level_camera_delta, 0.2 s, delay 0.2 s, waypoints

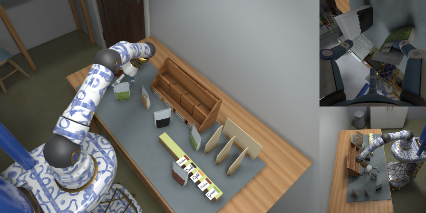R -229 934 895, -68 73 -9, 50 38 -78, 102, tips 0 -59 147, 51 30 147, -51 30 147. Base. Camera 1078, 0 79 61, 100 0 0

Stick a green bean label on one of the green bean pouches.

R502501493501478496499t500500500i500500500m499500500 B500500500
